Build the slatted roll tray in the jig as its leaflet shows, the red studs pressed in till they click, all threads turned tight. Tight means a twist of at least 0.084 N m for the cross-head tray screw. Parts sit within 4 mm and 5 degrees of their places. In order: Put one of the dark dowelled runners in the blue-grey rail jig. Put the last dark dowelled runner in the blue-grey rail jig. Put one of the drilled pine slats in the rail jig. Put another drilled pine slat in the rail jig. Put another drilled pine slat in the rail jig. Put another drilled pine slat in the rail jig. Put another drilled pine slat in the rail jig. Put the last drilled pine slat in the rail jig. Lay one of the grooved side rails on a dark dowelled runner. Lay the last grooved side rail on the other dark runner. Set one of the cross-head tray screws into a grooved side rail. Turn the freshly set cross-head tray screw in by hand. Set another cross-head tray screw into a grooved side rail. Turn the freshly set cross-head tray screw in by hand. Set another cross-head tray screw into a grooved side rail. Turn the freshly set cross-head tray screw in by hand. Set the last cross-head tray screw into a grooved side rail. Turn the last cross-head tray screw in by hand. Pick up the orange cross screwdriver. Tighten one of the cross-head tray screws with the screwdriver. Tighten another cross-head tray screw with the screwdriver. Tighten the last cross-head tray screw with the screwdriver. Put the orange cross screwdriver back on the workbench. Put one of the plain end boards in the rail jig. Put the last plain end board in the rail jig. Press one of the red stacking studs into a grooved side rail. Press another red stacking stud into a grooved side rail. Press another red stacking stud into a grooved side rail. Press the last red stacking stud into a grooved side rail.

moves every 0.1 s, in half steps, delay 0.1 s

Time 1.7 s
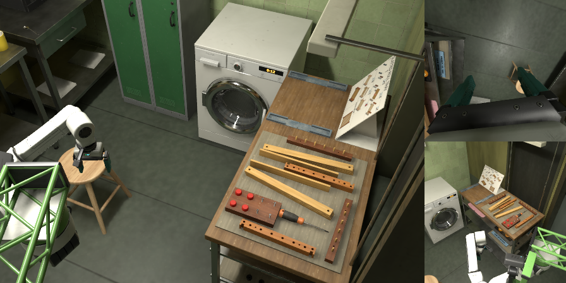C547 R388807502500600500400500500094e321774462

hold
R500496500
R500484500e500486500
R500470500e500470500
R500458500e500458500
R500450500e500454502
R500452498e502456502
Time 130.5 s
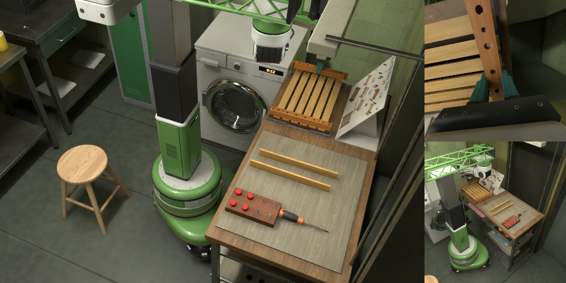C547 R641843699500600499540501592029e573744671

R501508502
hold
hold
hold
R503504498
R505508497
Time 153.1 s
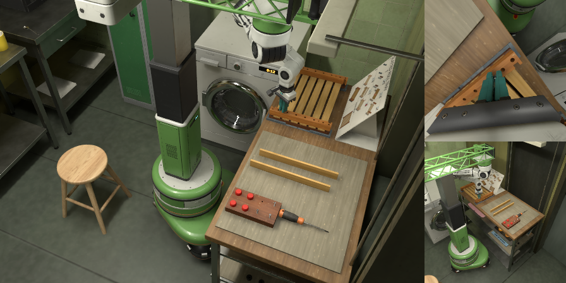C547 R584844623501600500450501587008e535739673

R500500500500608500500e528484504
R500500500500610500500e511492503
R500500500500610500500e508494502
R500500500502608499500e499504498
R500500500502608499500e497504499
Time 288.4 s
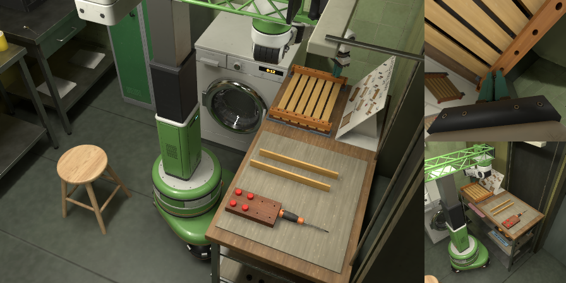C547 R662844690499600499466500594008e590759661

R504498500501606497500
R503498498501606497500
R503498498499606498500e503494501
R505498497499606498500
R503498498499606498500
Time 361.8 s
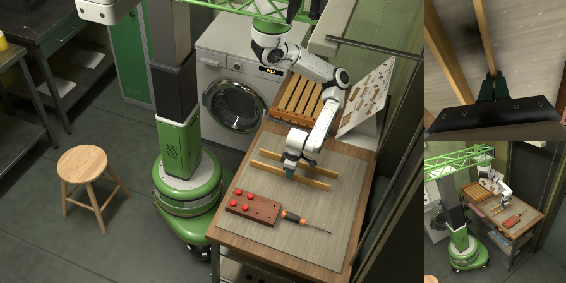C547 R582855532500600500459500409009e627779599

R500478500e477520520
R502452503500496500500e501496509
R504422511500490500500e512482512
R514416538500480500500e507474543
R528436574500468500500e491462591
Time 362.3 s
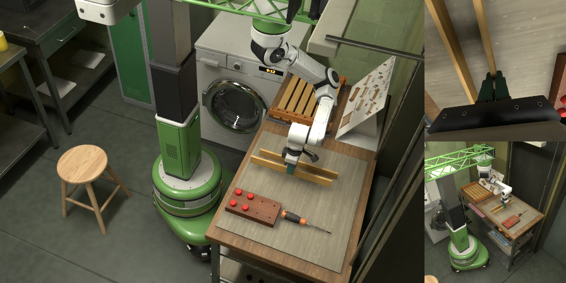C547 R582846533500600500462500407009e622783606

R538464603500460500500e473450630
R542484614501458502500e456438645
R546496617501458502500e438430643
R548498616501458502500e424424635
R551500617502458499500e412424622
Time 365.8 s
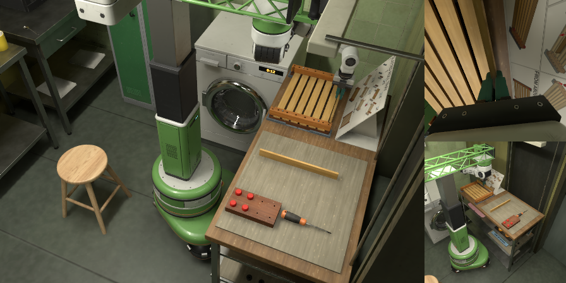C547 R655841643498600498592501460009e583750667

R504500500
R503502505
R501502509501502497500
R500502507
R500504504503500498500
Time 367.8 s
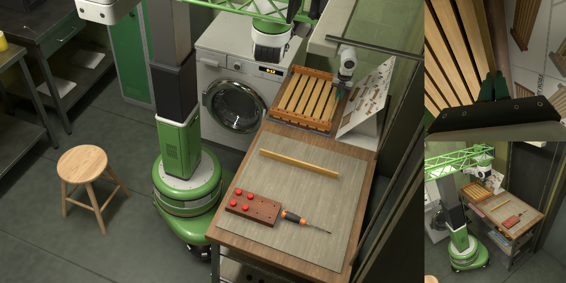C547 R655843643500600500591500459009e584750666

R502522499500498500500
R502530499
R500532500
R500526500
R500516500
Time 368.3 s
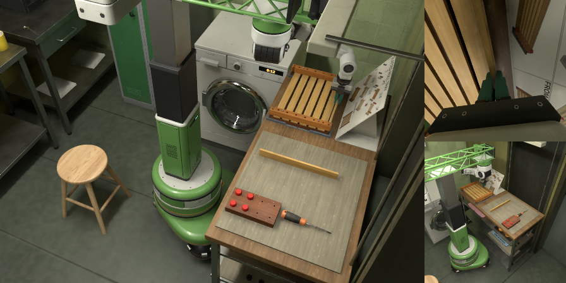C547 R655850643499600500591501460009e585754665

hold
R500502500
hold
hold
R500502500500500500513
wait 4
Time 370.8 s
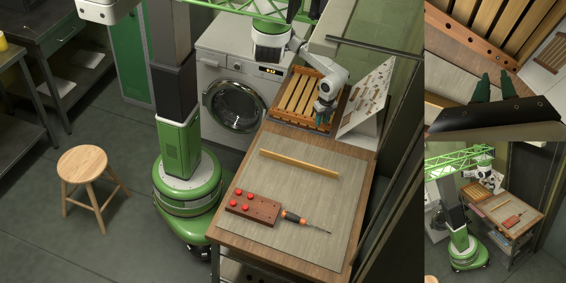C547 R623840593501600500592499539026e578766662

R427500388501438502500e501602427
R428500387500442500500
R428498387500444500500e522580415
R430506393500452500500e555548421
R435520402500462500500e565532425
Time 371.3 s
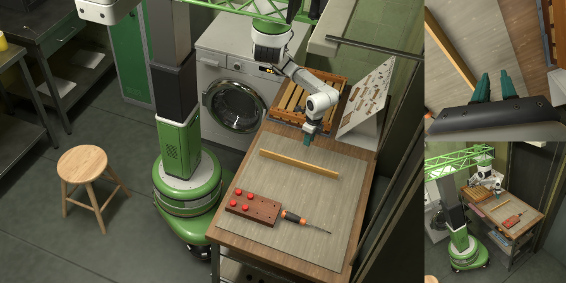C547 R604840564500600500557500582026e580790643

R452530426498476501500e536528439
R475536461498488501500e507518468
R493530488
hold
R500502500
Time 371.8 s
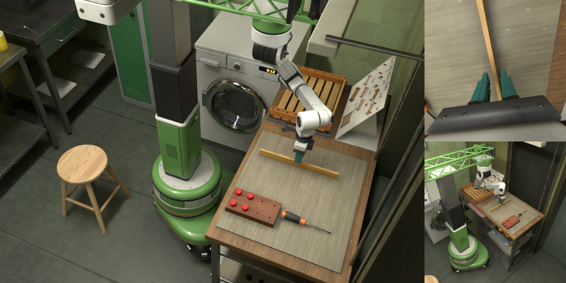C547 R593847548500600500540500592026e588796631

hold
hold
R498504501
R497512502
R497530502
R500542500
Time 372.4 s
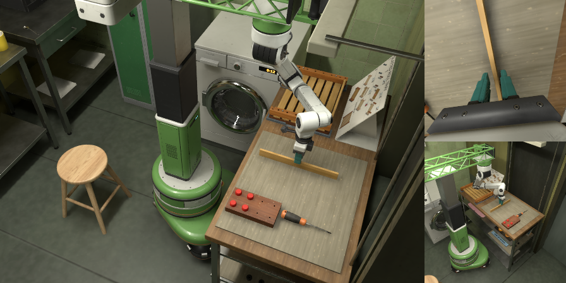C547 R593848548500600500540500592026e587796631

R500534500
R500518500
hold
R500502500
hold
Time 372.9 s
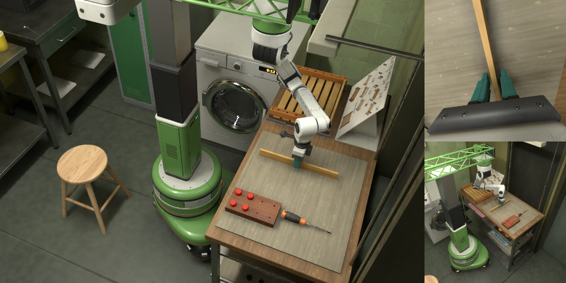C547 R593855548500600500540500592026e587796632

R500500500501500502474
hold
R500500500500500500500
hold
hold
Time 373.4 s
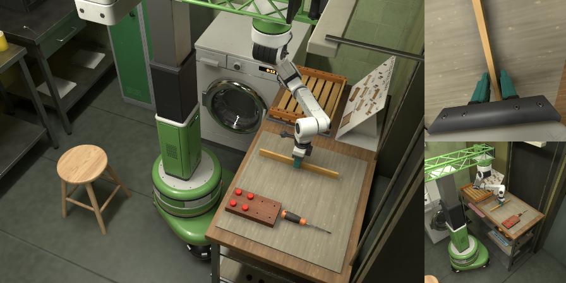C547 R593856548500600500540500592025e587796631

hold
hold
hold
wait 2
R500484500
R498464501500498500500
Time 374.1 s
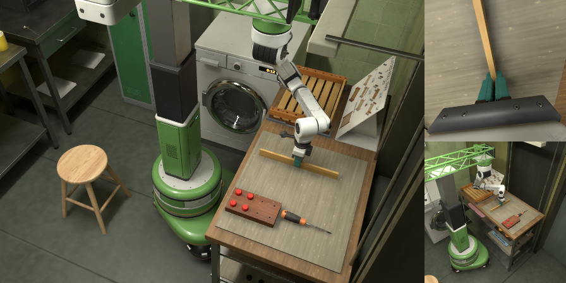C547 R593856548500600500540500592009e587796632

R498434508500492500500
R500414523500484500500e525474518
R501424560500470500500e525440557
R499450596500458500500e482426595
R499476619500452500500
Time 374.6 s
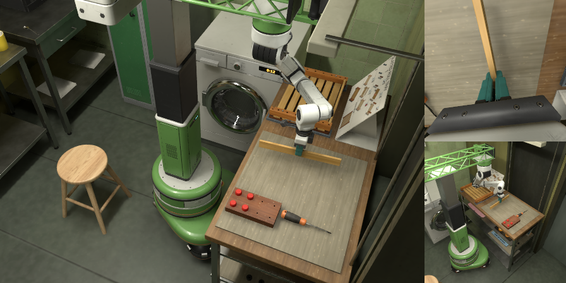C547 R593840554500600500529500596009e590790637

R497492625501452502500
R497500628501454502500
R497500628500454500500
R498500627500450500500
R498500627500448500500
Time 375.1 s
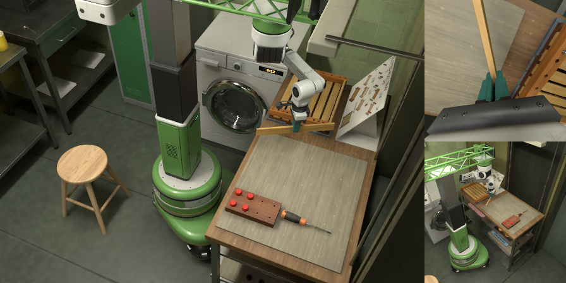C547 R592837587500600500486500599009e563768664

R498498627500446500500
R497498628502444499500
R499500628502446499500
R498500627500448500500
R498500627500450500500
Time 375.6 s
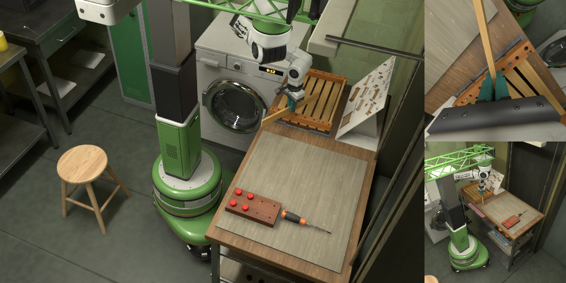C547 R592837620500600500440500580009e531750669

R498500627502452499500
R498498627502456499500
R498498627500462500500
R499502619500472500500
R499506605502482499500
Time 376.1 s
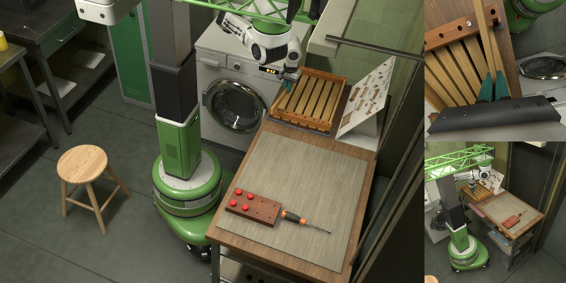C547 R592837654500600499413500549009e517744666

R499510573502490499500
R498514540
R500510516
R500504504
hold
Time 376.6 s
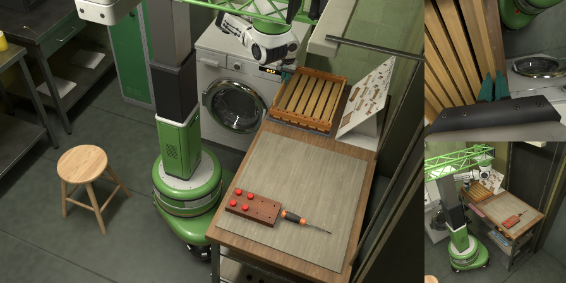C547 R591839671500600500409500541009e517745666

hold
hold
E508500
E529500
E560500
E593500
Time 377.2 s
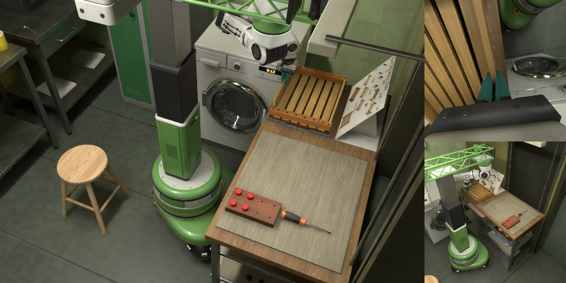C547 R591839671500600500409500541009e517745666

E620500
E637500
E640500
E630500
E607500
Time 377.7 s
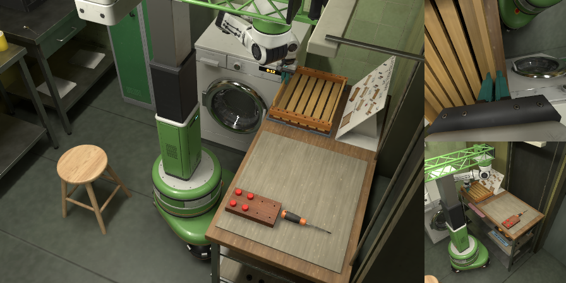C547 R591839671500600500409500541009e517745666

E574500
hold
hold
hold
hold
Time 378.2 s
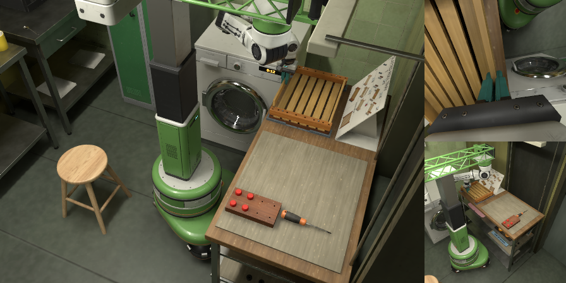C547 R591839671500600500409500541009e517745666

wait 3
R497500498498498503500
R494502494495498504500
R496504495
R499508497497500501500
R503506499
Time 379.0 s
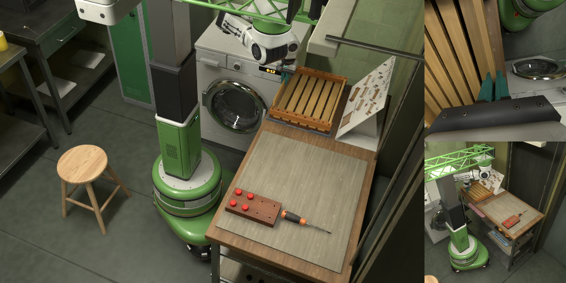C547 R591840670499600498408500540009e517746666

R504502498
R505502496
R505502496
R506502494497502501500
R507502497
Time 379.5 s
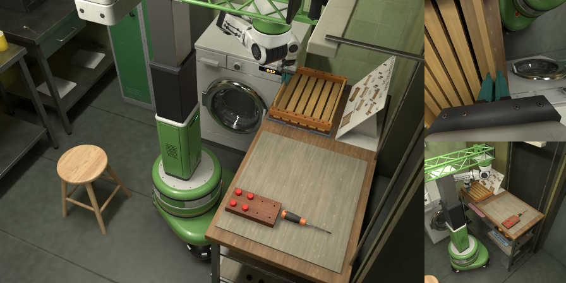C547 R592841670499600498408500540009e518747666

R505500503
R503500507
R500502507
R500502507501500498500
R501504505
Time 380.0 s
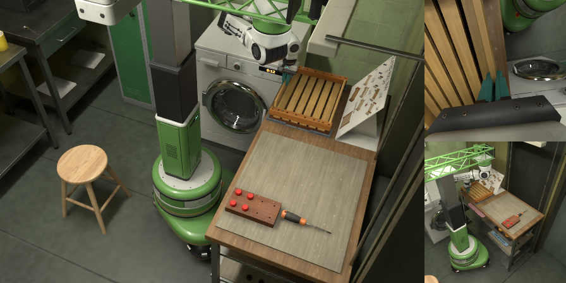C547 R592841670498600497408500540009e519747666

R501506505504500498500
R499506506
R498502508503502499500
hold
R496502507503502499500
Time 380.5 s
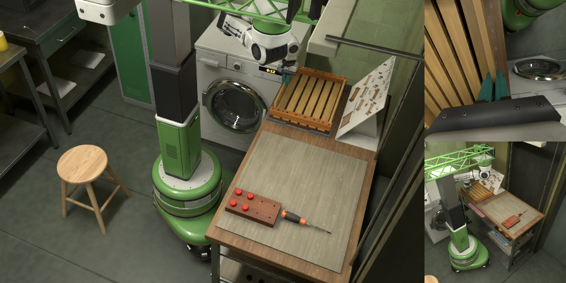C547 R592842670499600498408500540009e518748666

R495502509503504499500
R495504509
R499504506
R498504503502500501500
R499504502502498501500
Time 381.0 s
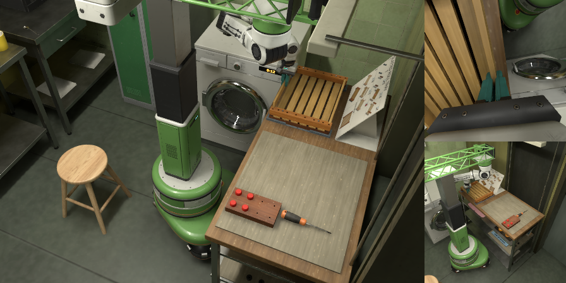C547 R592843671500600499409500541009e518748665

R500506500
R500504500
hold
hold
R500510500
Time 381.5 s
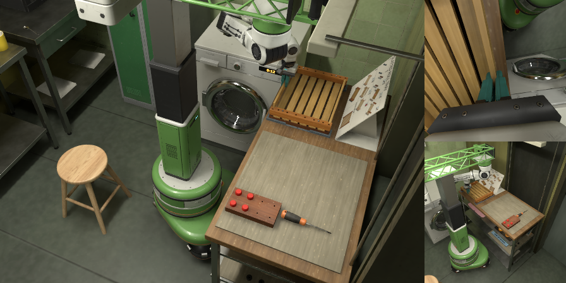C547 R592844671500600500409500541009e518749665

R500522500
R500530500e508516498
R500532500e508516498
R500526500e505512499
R500516500
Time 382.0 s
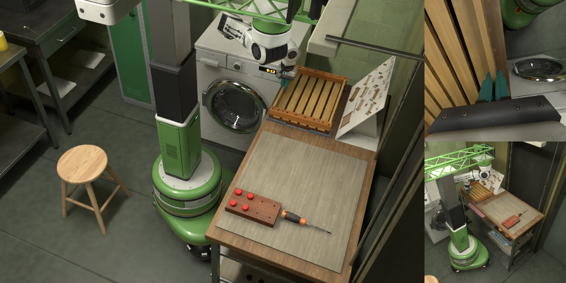C547 R592850671500600500409500540009e519752665

R500506500
hold
hold
R500502500500500500513
hold
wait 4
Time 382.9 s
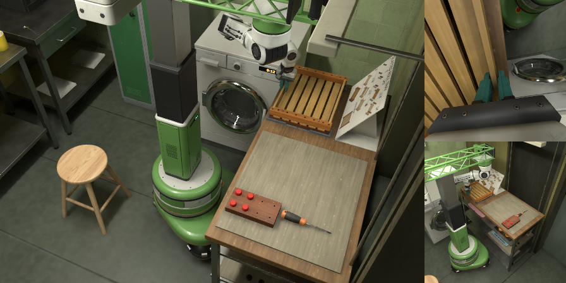C547 R592852671500600500409500540021e520753665

R501490498
R501476498
R500458496500500500517
R501446487500502500500
R504452458500510500500
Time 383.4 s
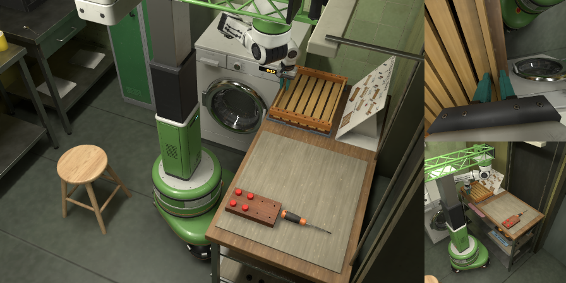C547 R592847670500600500408500540022e519750665

R508470416500520500500
R511486383500530500500e518494508
R514494371500538500500
R513498368499542502500
R513500368499542502500
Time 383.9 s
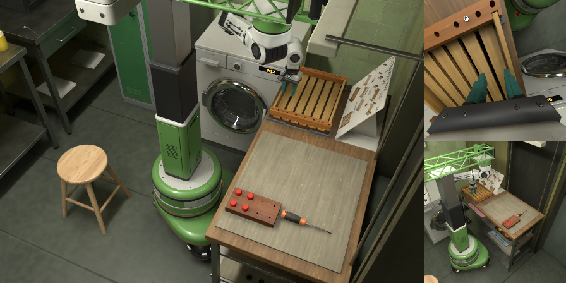C547 R594840648500600500419500558039e521747667

R515500369500544500500
R513500368498548499500
R514500371499554502500
R514500371499560502500
R513500380500564500500
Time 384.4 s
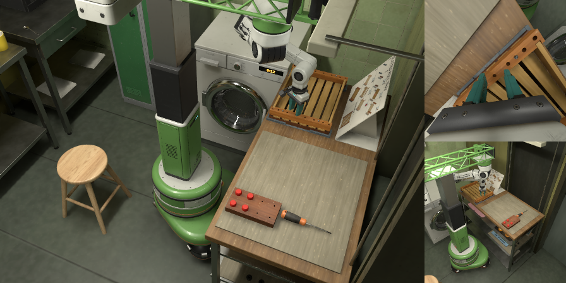C547 R598840613500600500451500587039e542756669

R510498397500566500500
R507498418500566500500
R506500439499566502500
R502500434497568501500
R499500408498568499500
